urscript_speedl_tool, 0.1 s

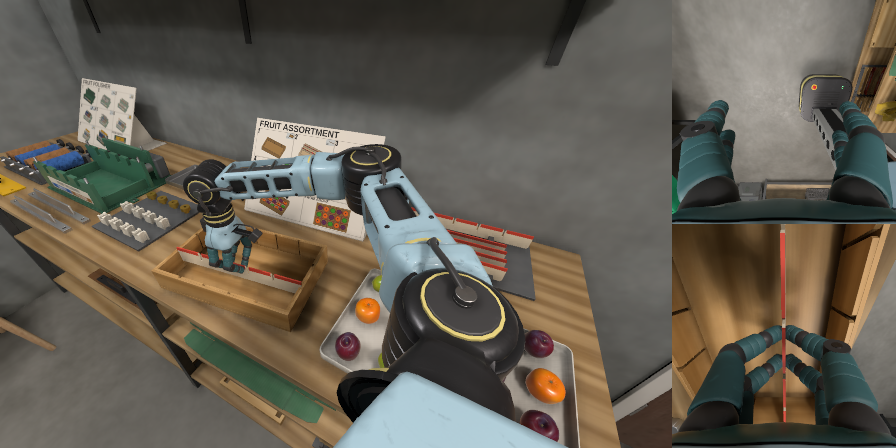R -235 485 468, 1 100 1, -34 1 -94, 0, tips 19 -6 130, 19 6 130, -19 6 130, -19 -6 130. L -416 259 -303, 0 100 0, 46 0 89, 112, tips 19 66 131, 19 -66 131, -19 -66 131, -19 66 131. Base. Head -62 38. Camera 555, 0 61 79, 100 0 0

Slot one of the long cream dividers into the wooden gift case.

speedl(in_tool([-0.003, 0.002, 0.040, 0.00, 0.00, 0.00]), a=5) # right
rq_move(255) # right
set_thumb([0.000, 0.000, 0.000]) # right
set_index([0.000, 0.000, 0.000]) # right
set_middle([0.000, 0.000, 0.000]) # right
set_ring([0.000, 0.000, 0.000]) # right
speedl(in_tool([0.000, 0.000, 0.000, 0.00, 0.00, 0.00]), a=5) # left
rq_move(0) # left
set_thumb([0.000, 0.000, 0.000]) # left
set_index([0.000, 0.000, 0.000]) # left
set_middle([0.000, 0.000, 0.000]) # left
set_ring([0.000, 0.000, 0.000]) # left
set_base([0.000, 0.000, 0.00])
set_head([0.00, 0.00])
